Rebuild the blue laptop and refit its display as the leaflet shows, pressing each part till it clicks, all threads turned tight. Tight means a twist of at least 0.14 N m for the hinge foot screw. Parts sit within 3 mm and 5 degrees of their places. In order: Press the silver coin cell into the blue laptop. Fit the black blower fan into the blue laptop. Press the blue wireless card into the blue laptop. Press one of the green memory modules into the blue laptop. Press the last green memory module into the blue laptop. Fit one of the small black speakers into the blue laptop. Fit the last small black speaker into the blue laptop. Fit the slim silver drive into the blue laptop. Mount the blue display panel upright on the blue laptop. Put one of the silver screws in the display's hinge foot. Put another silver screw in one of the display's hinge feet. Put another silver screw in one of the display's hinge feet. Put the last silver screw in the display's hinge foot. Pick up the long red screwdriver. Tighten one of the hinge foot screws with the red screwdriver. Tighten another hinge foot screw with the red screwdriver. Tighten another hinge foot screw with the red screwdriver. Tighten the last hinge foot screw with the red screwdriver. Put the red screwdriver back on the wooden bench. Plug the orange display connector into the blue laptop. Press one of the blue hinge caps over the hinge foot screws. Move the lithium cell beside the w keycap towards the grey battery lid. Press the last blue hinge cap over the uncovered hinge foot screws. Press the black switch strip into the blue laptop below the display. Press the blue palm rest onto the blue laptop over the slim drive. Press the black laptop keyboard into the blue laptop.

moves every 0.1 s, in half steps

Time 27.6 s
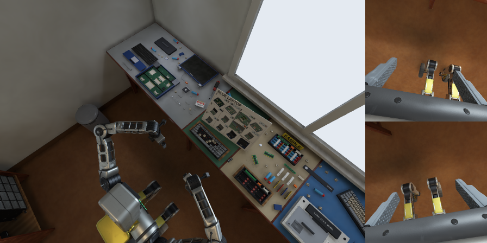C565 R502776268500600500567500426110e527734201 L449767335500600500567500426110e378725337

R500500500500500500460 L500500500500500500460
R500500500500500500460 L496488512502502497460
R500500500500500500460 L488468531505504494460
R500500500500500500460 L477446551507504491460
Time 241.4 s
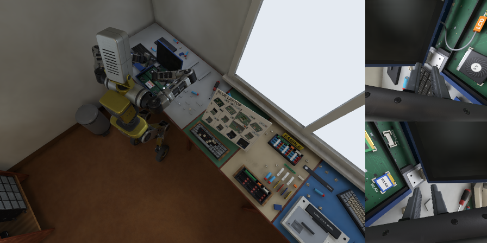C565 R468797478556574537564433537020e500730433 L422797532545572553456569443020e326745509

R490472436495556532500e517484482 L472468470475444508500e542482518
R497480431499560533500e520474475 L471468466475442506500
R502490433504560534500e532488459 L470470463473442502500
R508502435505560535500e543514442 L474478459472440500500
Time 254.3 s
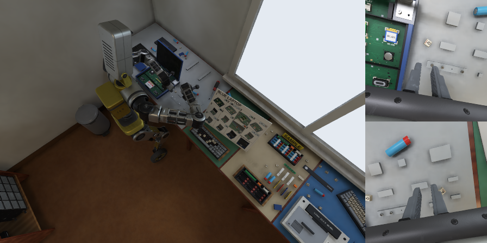C565 R502800431515598514567500426020e511730355 L464799452515598514567501425020e412753503

L523542467
L510528487
hold
hold
hold
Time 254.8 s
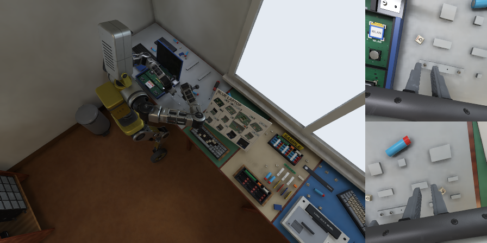C565 R502800431515598514567500426020e511730355 L466804449515598514567500425020e414756499

hold
L500520500
L500542500
L500546500
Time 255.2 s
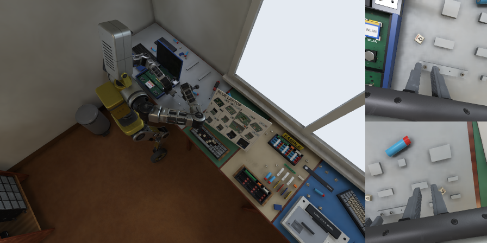C565 R502800431515598514567500426020e511730355 L466809449515598514567500425020e413758498

L500538500
L498528499
L500520500
hold
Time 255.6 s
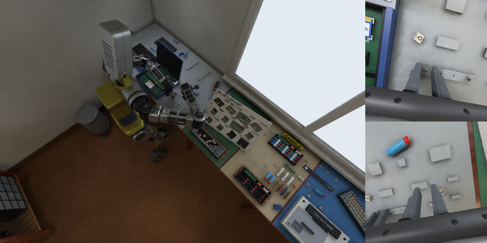C565 R502800431515598514567500426020e511730355 L466815449515598514567500425020e412760497

hold
L500500500
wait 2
L499500502500500500497
hold
L500500500500500500497
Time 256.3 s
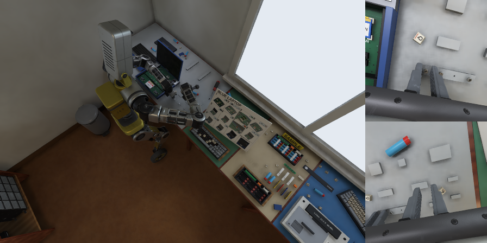C565 R502800431515598514567500426020e511730355 L466815449515598514567500425017e412760497

hold
L500500500500500500497
L500500500
L500500500500500500497
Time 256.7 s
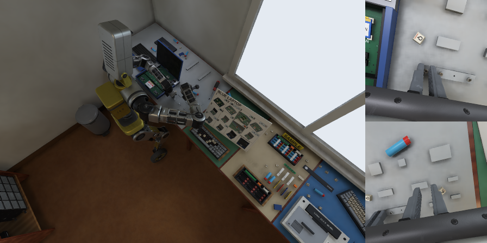C565 R502800431515598514567500426020e511730355 L466815449515598514567500425011e412760497

hold
hold
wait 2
L500500500500500500496
L500500500500500500497
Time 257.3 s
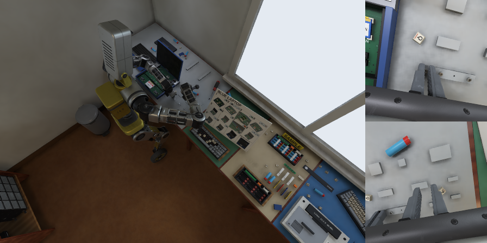C565 R502800431515598514567500426020e511730355 L466815449515598514567500425008e412760497

hold
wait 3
L500482500
L500462500e508480509
L499440504e510472516
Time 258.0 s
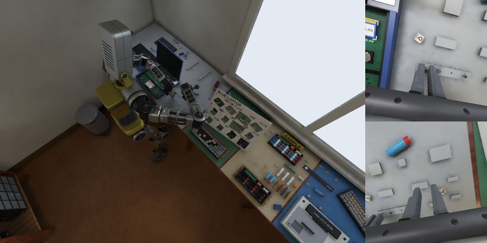C565 R502800431515598514567500426020e511730355 L466811449516598514567500425008e412759498

R496500499 L492428517e503470522
R470500502 L478442547e475472541
R442498505 L463466578e443476559
R418498509 L455486597e417480569
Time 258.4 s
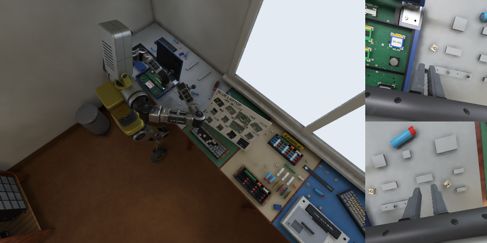C565 R494800431516598514567500425020e511731357 L460799461516598514567500425008e407753507

R411500509 L452496602e408478564
R431514506 L452500602e401474557
R459526503 L450500604e399470547
R483520502 L450498604
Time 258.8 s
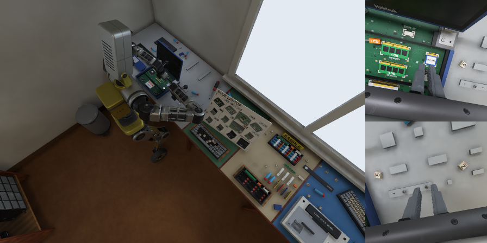C565 R481803432516598514567500426020e510735364 L451799481516598514567500425008e386747519

L452498602
R500502500 L452500602
L452500602
L450498604
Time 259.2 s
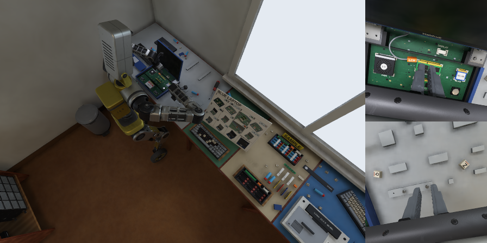C565 R481804432515598514567500425020e510736365 L439798505516598514566500425008e365740523

L452498605
L450498604
L452500602
L454506596
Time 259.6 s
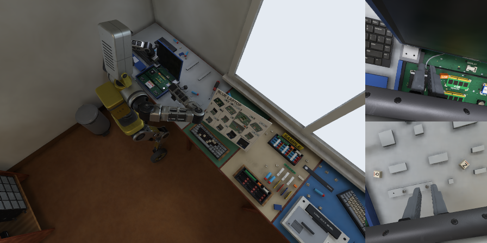C565 R481804432515598514567500426020e510736365 L429798525516598514567500425008e350734522

L461516584
L476534552
L490546522
L498536503
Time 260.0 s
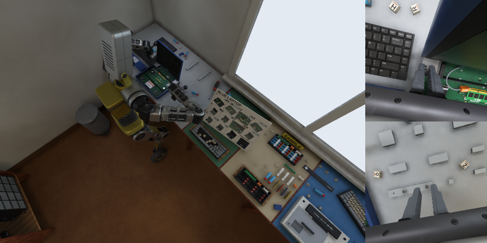C565 R481804432515598514567500425020e510736365 L423806537515598514567500425008e345733521

L500514500500500500500
hold
hold
L501504498
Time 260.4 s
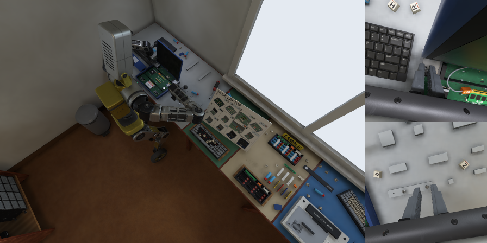C565 R481804432515598514567500425020e510736365 L423806537515598514567500425008e346734521

L500510497
L500512497
L503510500e506500502
L503510502e507498503
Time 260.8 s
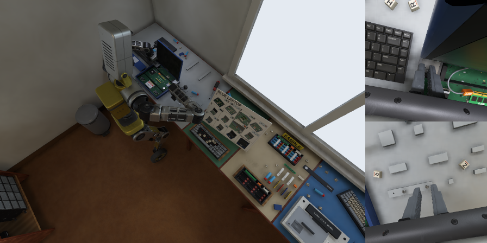C565 R481804432515598514567500426020e510736365 L424809537515598514567500425008e346734521

L503508505
L502506501
L500506500
L498510499
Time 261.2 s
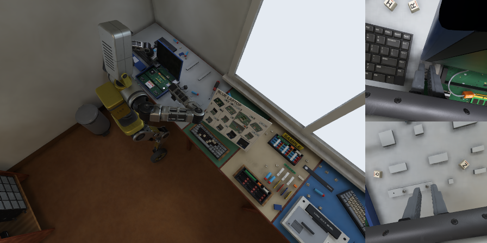C565 R481804432515598514567500426020e510736365 L424810537516598514567500425008e347734521

L498514499
hold
hold
hold
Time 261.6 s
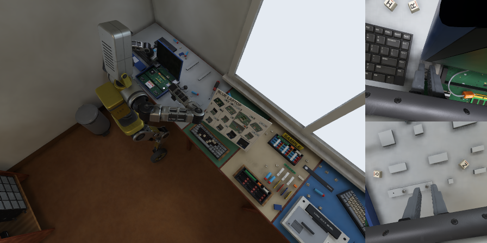C565 R481804432516598514567500426020e510736365 L424810537516598514567500425008e347734521

R500522503e499504504 L498506499
R500542503 L498498499
R499544502 L498486499
R500536500 L498472499
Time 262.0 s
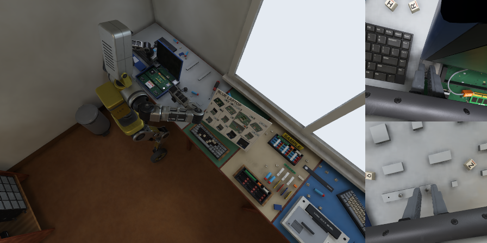C565 R481811432515598514567500426020e509739366 L424808537515598514567500425008e347734521

R500528500 L500478500
R500520500
R500510500
hold
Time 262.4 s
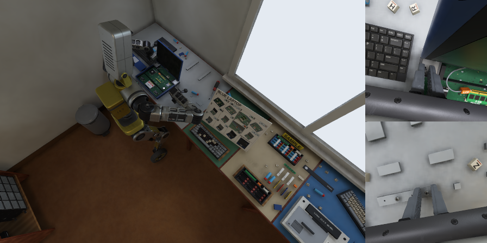C565 R481815433516598514567500425020e509741366 L424806537515598514567500425008e346733521

hold
hold
L497508498
L495516496
L497516498502500501500
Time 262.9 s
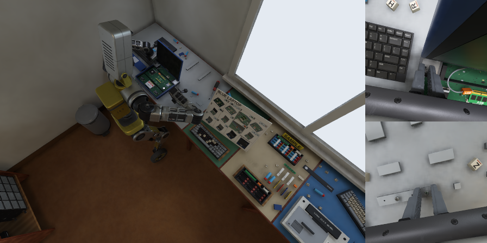C565 R481815432515598514567500426020e509741366 L423808537515598514567500425008e346733521

L500512500
L502510501
L502508504
L503508502
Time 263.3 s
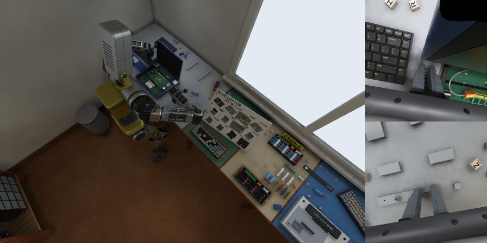C565 R481815432515598514567500426020e509741366 L424810537515598514567501425008e347734521

L501506498
L500508497
L500508500
L500506500
